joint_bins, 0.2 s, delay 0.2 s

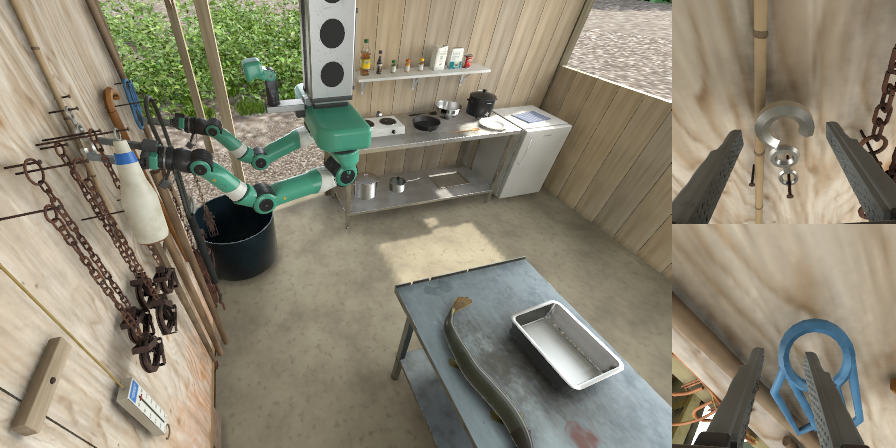R joints -4 61 84 -14 -45 41, 681 -198 735, 98 -11 17, 0 84 54, 38. L joints 12 78 69 18 -40 -11, 682 294 861, 95 0 30, 0 100 1, 80. Torso joints 625. Base. Camera 295 1177 1251, -21 -73 -65, -96 27 1

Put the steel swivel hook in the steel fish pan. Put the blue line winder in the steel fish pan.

128 129 125 128 130 129 121 128 130 123 129 131 127 255 128 128 128 128
